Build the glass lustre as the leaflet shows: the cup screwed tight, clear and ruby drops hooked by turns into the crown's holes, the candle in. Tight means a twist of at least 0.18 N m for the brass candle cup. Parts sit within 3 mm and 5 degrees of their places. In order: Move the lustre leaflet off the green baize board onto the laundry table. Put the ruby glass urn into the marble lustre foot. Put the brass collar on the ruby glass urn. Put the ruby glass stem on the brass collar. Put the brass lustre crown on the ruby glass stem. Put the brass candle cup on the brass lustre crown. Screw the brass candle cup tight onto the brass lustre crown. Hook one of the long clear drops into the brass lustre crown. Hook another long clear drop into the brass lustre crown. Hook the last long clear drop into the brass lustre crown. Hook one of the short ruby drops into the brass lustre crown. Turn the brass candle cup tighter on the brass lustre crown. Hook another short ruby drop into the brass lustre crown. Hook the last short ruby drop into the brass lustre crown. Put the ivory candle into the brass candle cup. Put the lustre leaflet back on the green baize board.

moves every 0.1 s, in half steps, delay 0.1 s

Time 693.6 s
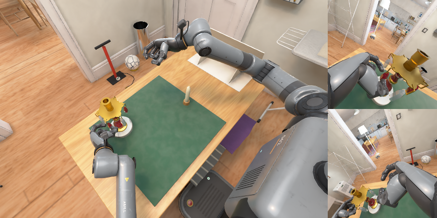C557 R479604375437549440438515577010t517527608i526565609m506543575r487540566e604623376 L434652326524550583597483482012t517474608i526435609m506456573r487460565e478639198

hold
Lm500500501r500500501
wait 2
L501500498500492500500e506508502
L504500498500482500500e517524507
L507502497500470500500
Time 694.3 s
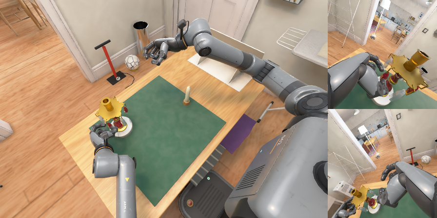C557 R479604375437549440438515577010t517527608i526565609m506543575r487540566e604623376 L433652326523550584597483484011t517473608i526435609m506456575r487460567e479639198

L507502497500464500500
L507502500500468500500
L506500502500474500500t500497500i500502500
Lt500495500i500505500
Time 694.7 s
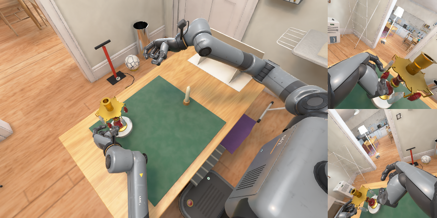C557 R479604375437549440438515577010t517527608i526565609m506543575r487540566e604623376 L434652326503550587598483506011t517473608i526435609m506456575r487460567e485649203

hold
Li500505500
Li500505500
Lt500499500i500505500
